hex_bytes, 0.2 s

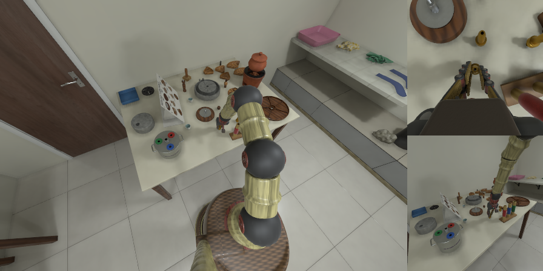R 139 989 715, -2 93 36, 100 0 7, 18. Camera 1826, 0 85 53, 100 0 0

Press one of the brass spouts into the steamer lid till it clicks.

8767DC6B78047FE7F2FF8
